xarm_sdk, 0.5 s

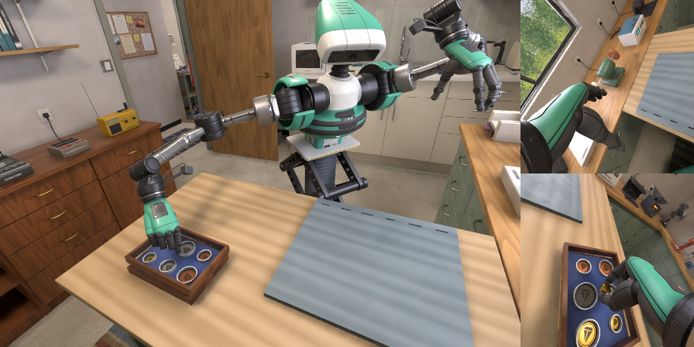R 341 -713 71, 2 -2 -100, 99 10 2, 6, tips 15 31 124, 16 58 126, 7 45 63, -10 42 56, -22 42 51. L 493 27 363, 0 0 -100, -100 0 0, 96, tips 15 12 123, 21 -106 124, 4 -106 125, -13 -107 122, -28 -104 102. Base. Camera 905 -671 564, -81 31 -49, 39 92 -8
right.set_servo_cartesian([340.8, -712.9, 70.7, 179.1, 1.3, 95.9])
right.set_gripper_position(50)
right.move_thumb(15.3, 31.2, 124.2)
right.move_index(15.7, 58.3, 125.8)
right.move_middle(6.5, 45.2, 62.5)
right.move_ring(-10.0, 41.8, 56.2)
right.move_little(-21.8, 41.8, 50.9)
left.set_servo_cartesian([493.0, 26.5, 362.6, 180.0, 0.0, -89.9])
left.set_gripper_position(850)
left.move_thumb(15.1, 12.0, 123.1)
left.move_index(21.1, -105.7, 124.2)
left.move_middle(4.0, -106.2, 125.3)
left.move_ring(-12.5, -106.9, 121.6)
left.move_little(-28.1, -104.4, 102.2)
base.move(0.0, 0.0, 0.0)

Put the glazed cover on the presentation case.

right.set_servo_cartesian([340.3, -719.1, 67.7, 178.9, 1.1, 96.1])
right.set_gripper_position(0)
right.move_thumb(16.5, 46.0, 119.4)
right.move_index(18.9, 42.7, 119.9)
right.move_middle(6.5, 45.2, 62.4)
right.move_ring(-10.1, 42.0, 56.0)
right.move_little(-21.4, 41.8, 50.7)
left.set_servo_cartesian([493.0, 27.0, 362.7, 180.0, 0.0, -89.9])
base.move(0.0, 0.1, 0.0)
